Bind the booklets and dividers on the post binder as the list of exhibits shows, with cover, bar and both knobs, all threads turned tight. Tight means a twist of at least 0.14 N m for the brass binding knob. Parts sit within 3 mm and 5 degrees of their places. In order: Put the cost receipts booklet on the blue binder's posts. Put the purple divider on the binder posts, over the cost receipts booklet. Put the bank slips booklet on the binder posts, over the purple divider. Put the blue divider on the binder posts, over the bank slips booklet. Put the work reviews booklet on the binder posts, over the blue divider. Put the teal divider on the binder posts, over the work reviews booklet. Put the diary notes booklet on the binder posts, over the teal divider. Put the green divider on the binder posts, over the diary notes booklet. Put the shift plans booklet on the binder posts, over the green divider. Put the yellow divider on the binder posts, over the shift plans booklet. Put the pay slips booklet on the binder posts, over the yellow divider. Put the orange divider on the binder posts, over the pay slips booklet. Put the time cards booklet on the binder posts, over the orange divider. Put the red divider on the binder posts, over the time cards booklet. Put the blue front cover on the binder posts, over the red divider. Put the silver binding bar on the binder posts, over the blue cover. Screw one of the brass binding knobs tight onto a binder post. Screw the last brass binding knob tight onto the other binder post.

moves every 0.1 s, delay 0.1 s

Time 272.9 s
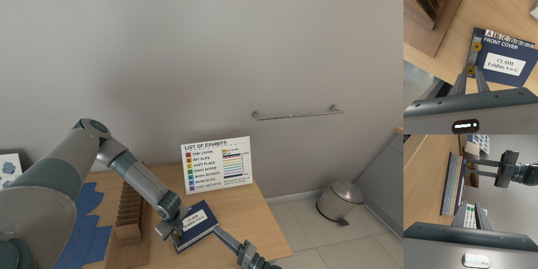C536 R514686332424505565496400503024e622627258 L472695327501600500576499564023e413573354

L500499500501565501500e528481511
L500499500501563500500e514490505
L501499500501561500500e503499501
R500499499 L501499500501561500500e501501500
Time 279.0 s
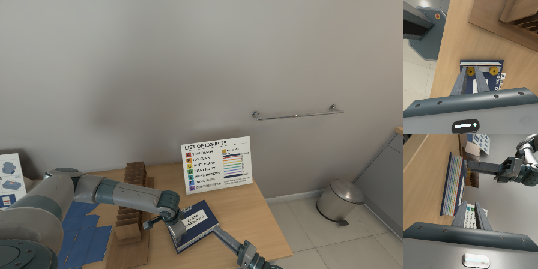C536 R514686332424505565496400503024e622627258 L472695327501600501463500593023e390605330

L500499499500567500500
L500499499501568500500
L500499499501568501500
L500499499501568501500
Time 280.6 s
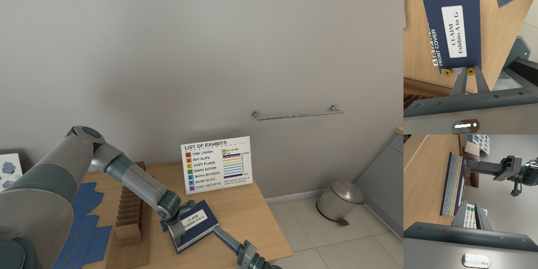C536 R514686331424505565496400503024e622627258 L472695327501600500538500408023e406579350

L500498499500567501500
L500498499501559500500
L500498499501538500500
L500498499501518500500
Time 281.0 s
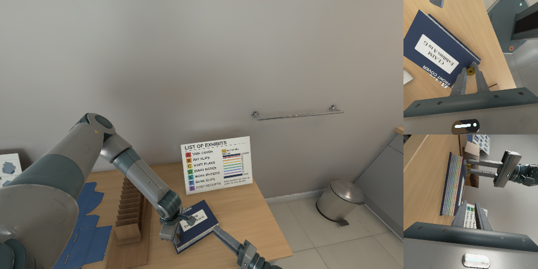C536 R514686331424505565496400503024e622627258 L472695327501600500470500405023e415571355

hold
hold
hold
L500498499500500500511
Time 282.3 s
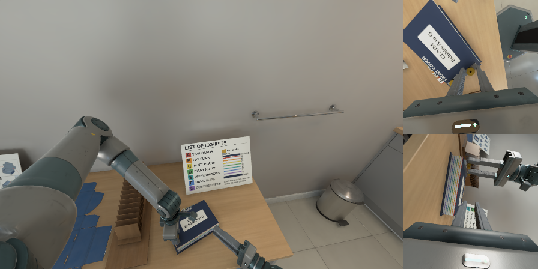C536 R514686331424505565496400503024e622627258 L472695327500600500520500402034e407578351

L500499499500434500500
L500499499500434500500
L500499499500435499500
L500499499500435499500e486517487
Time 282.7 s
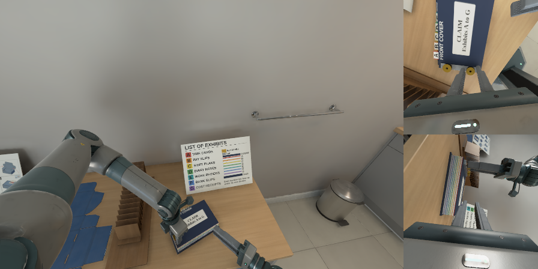C536 R514686331424505565496400503024e622627258 L472695327500600500584500446034e400586345

L500499499500435500500
L501499500500434500500
L500500499500434500500
L500500499500434500500
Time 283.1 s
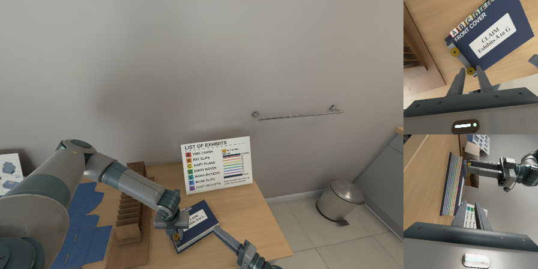C536 R514686332424505565496400503024e622627258 L472695327501600500598499521034e396592341

L500499499500434500500
L500499499500434500500
L500499499500435500500
L501500499500435500500e495516488
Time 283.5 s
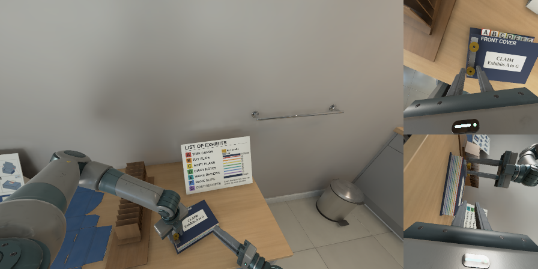C536 R514686332424505565496400503024e622627258 L472695327501600500554500584034e392599335

L500499499500435500500
L500499499500434500500
L500499499500434500500
L501499499500434500500
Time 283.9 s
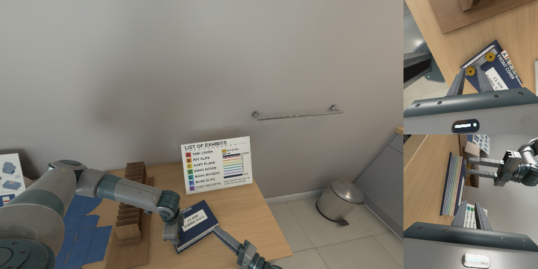C536 R514686332424505565496400503024e622627258 L472695327501600500479500598034e390604331

L501500499500434500500e498516488
L500500499500434500500
L500500499500435500500
L500499499500435500500
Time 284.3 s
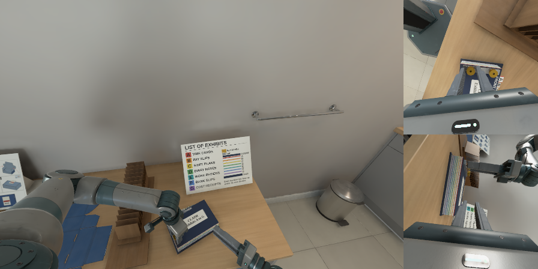C536 R514686332424505565496400503024e622627258 L472695327500600500416500554034e389610326

L500499498500435500500
L500499498500434500500e499517485
L500499499500442500500
L500499499500462500500
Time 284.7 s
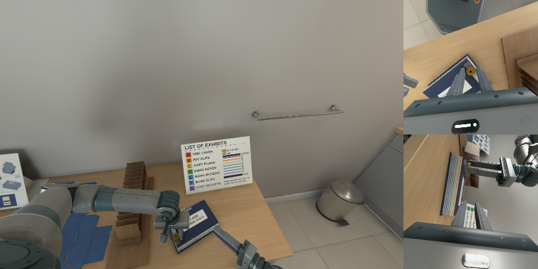C536 R514686332424505565496400503024e622627258 L472695327500600500402500480034e388616320

hold
hold
L501499499501500500483
hold
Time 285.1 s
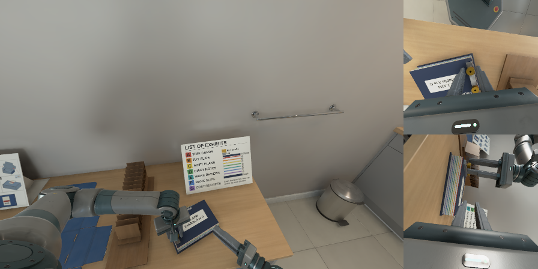C536 R514686332424505565496400503024e622627258 L472695327500600500410500457027e388617319

hold
hold
L500499499500508500500
L500499499500528500500
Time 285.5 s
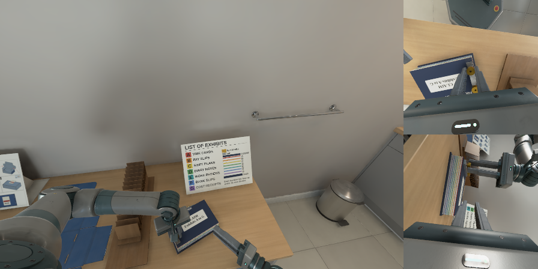C536 R514686332424505565496400503024e622627258 L472695327500600501409500459023e388617319

L500499499500548500500
L500499499500561500500e503482517
L500499499500564500500
L500499499500565500500
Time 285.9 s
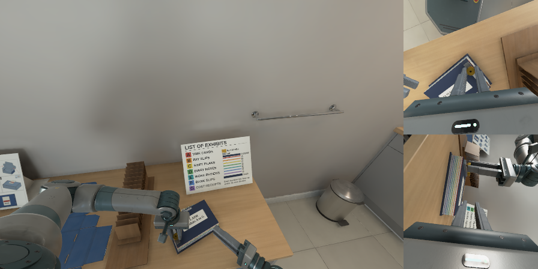C536 R514686332424505565496400503024e622627258 L472695327500600500402500521023e389612324

L500499499501565500500
L500499499501565500500e505483516
L500499499501565500500
L500499499501565501500
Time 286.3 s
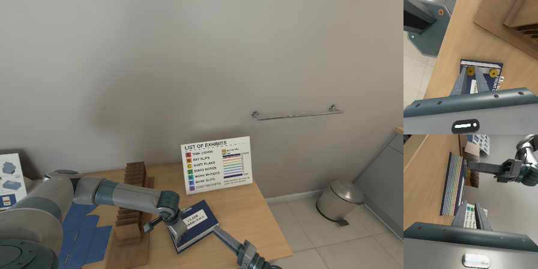C536 R514686332424505565496400503024e622627258 L472695327501600500453500588023e390606329

L500499499501565501500
L500499499501565500500
L500499499501565500500e508482516
L500499499501565500500
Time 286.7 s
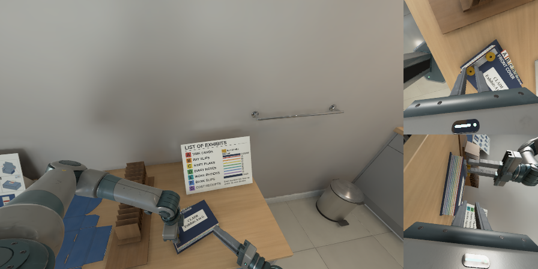C536 R514686332424505565496400503024e622627258 L472695327501600500519500598023e391601334

L500499499501565501500
L501499499501565501500
L500499499501565500500
L500499499501565500500
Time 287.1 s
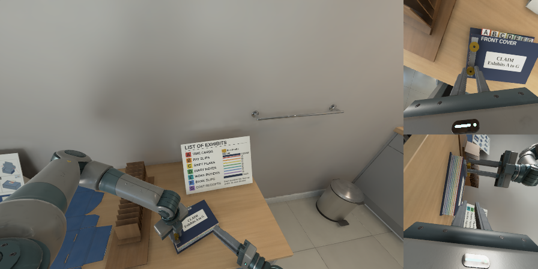C536 R514686332424505565496400503024e623627258 L472695327501600500582499557023e394595339

L500499499500565500500e512480515
L500499499501565500500
L501499499501565500500
L501499499501565500500
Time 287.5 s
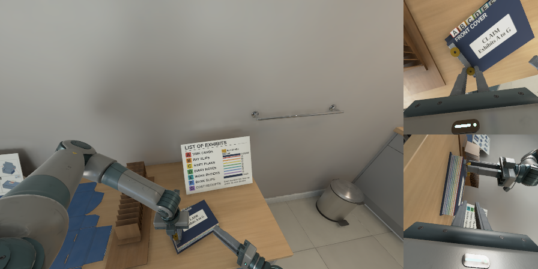C536 R514686332424505565496400503024e622627258 L472695327501600500599499483023e398588343

L501499499500565500500
L501499499500565500500
L500499499501565500500e522475517
L500499499501565500500
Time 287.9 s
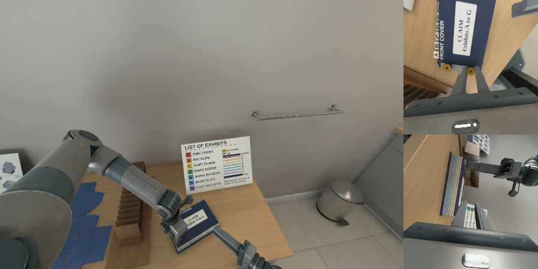C536 R514686332424505565496400503024e622627258 L472695327501600500558499419023e404581348

L501498499501565500500
L501498499501565501500
L500498499501557501500
L500498499501538501500
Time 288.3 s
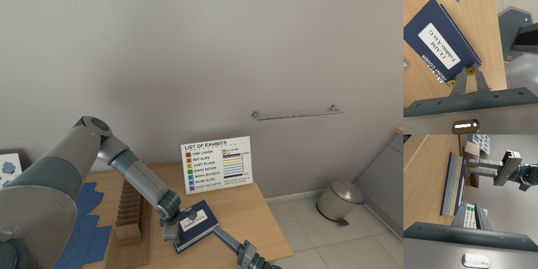C536 R514686331424505565496400503024e622627258 L472695327501600500486500401023e413573354

hold
hold
hold
L500498499500500500500
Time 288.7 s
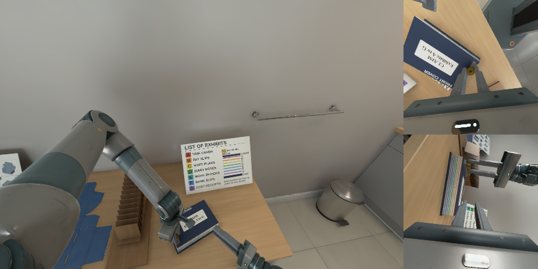C536 R514686331424505565496400503024e622627258 L472695327500600500471500404023e416571355

hold
hold
L500498499500500500511
hold
hold
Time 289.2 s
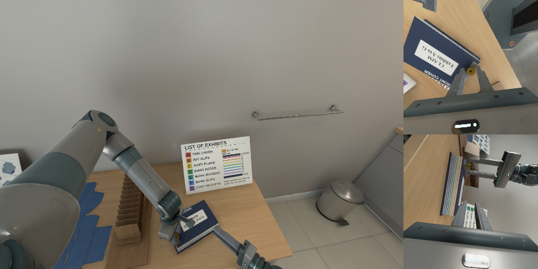C536 R514686331424505565496400503024e622627258 L472695327500600500471500404034e416571355

hold
L500500499500492500500
L501500499500472500500
L500500498500451500500
L500499498500439500500
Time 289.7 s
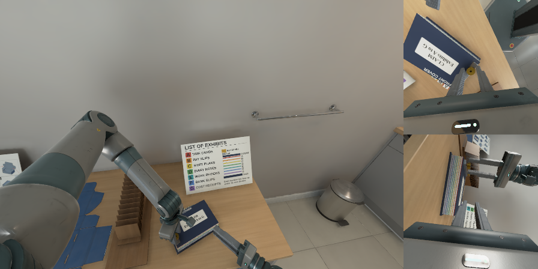C536 R514686331424505565496400503024e622627258 L472695327500600500488500401034e412574353

L499499499500435500500
L500499499500435499500
L500500499500434499500
L501499499500434499500
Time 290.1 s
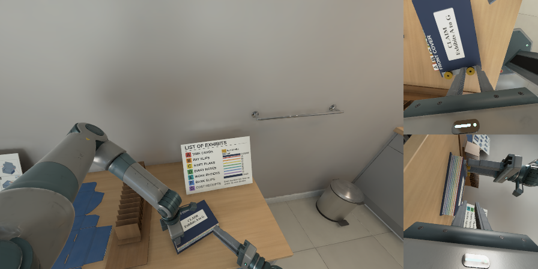C536 R514686331424505565496400503024e622627258 L472695327500600500561499421034e403582348

L500499499500434500500
L500499499500435500500
L500500499500435500500
L500499499500435500500
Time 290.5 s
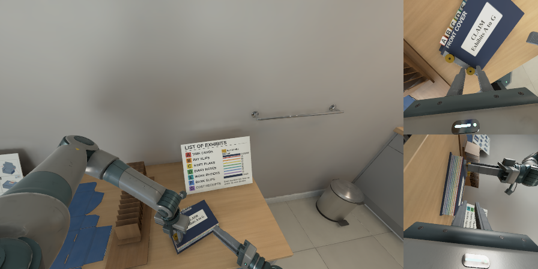C536 R514686332424505565496400503024e622627258 L472695327501600500599499487034e397590342

L500499500500434500500
L500499499500434500500
L501500499500434500500
L500500499500434500500e494516488
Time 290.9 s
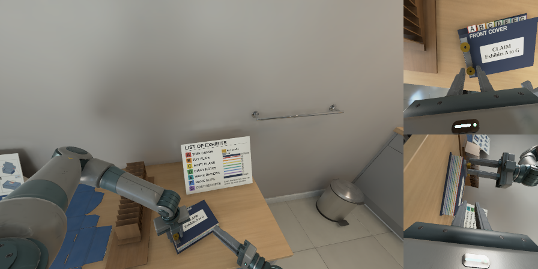C536 R514686332424505565496400503024e622627258 L472695327501600500579499561034e393596337

L500499499500434500500
L500499499500435500500
L500499498500435500500
L500499499500435500500
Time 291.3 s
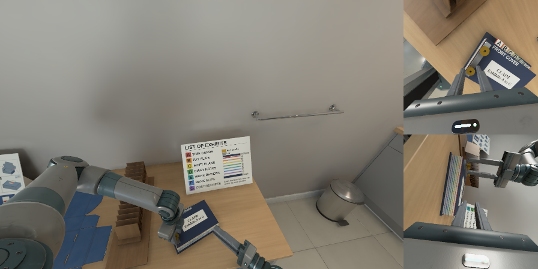C536 R514686332424505565496400503024e622627258 L472695327501600500513500599034e391602333

L500499499500434500500e497516488
L500500499500434500500
L501500499500434500500
L501499498500434500500
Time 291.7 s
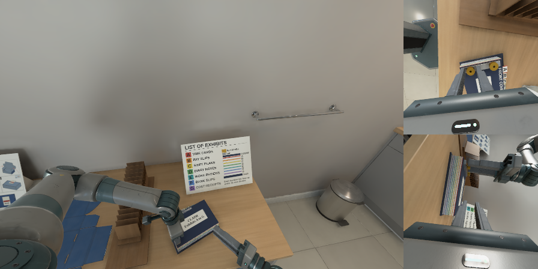C536 R514686332424505565496400503024e622627258 L472695327500600500439500579034e389607328

L501499499500434500500
L500499498500435500500e498515486
L500500499500435500500
L500499499500435500500
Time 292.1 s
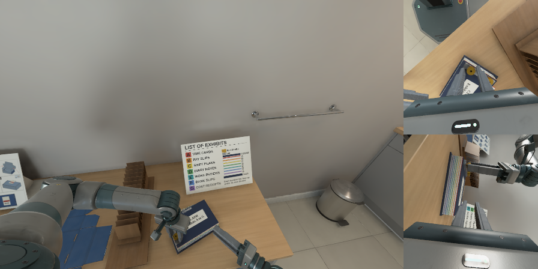C536 R514686332424505565496400503024e622627258 L472695327500600500401500513034e389613323

L500500499500442500500
L500499499500462500500
hold
hold
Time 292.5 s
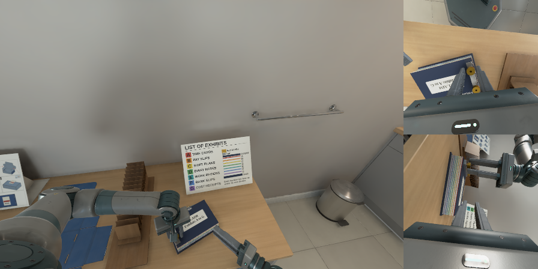C536 R514687332424505565496400503024e622627258 L472695327500600500411500454034e388618318

L500499499501500500483
hold
hold
L500499499500500500500
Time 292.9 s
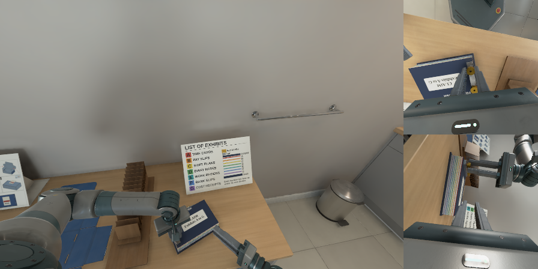C536 R514687332424505565496400503024e622627258 L472695327500600500412500453023e388618318

L500499499500508500500
L500499499500528500500e501490510
L500499499500548500500
L500499499500561500500
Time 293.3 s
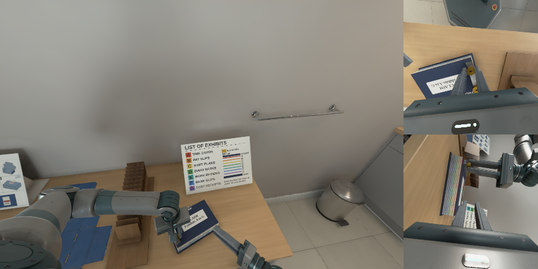C536 R514687332424505565496400503024e622627258 L472695327500600500403500477023e388615321

L500499499500565500500
L500499499501566500500e503482518
L500499499501566500500
L500499499501566500500
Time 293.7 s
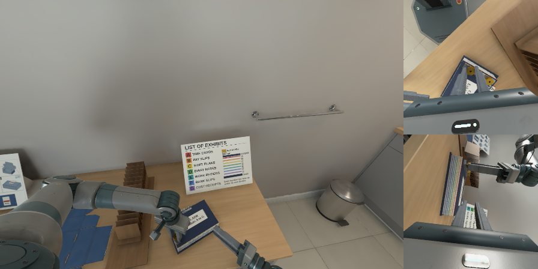C536 R514686332424505565496400503024e622627258 L472695327501600501415500552023e389609326

L500499499500566501500
L500499499501566501500
L500499499501565500500e508483515
L500499499501565500500
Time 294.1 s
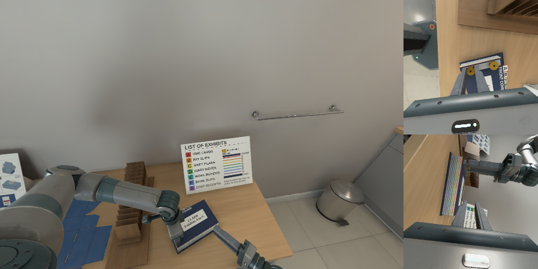C536 R514686332424505565496400503024e622627258 L472695327501600500477500597023e390604331

L500499499501566500500
L500499499501566501500
L500499499501566501500
L500499499501566500500e511481516
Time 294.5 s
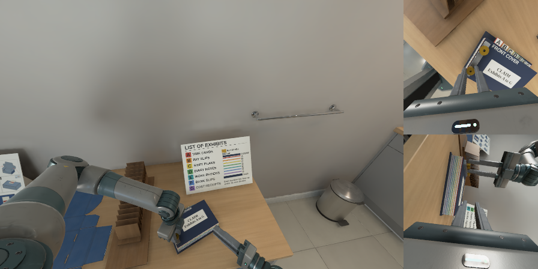C536 R514686332424505565496400503024e622627258 L472695327501600500552499585023e393598336

L500499499501566500500
L500499499501566500500
L500499499501565500500
L500499499501565500500
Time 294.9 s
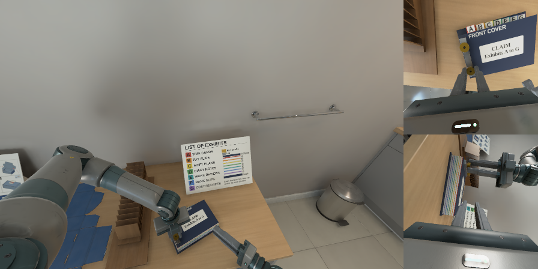C536 R514686332424505565496400503024e622627258 L472695327501600500599499514023e396592341

L500499499501566500500
L500499499501566501500
L500499499501566501500
L500499499500566501500e522478517
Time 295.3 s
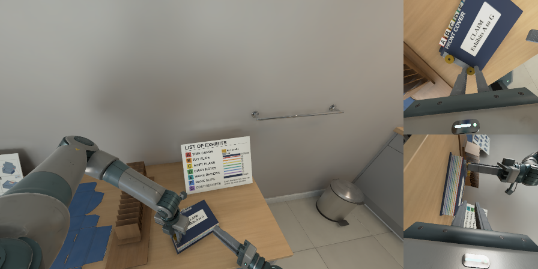C536 R514686332424505565496400503024e622627258 L472695327501600500585500448023e400586345

L500499499500566500500
L500499499500566500500
L500499499501565500500
L500499499501565501500
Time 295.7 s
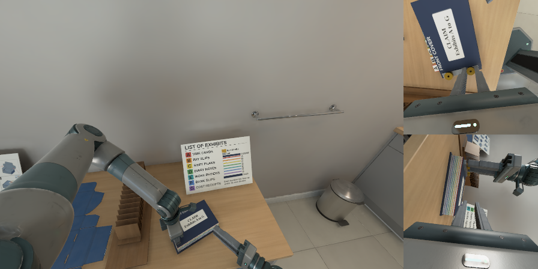C536 R514686332424505565496400503024e622627258 L472695327501600500523500403023e407578351

L500498499501557501500
L500498499500538501500
hold
L500498499500505500500
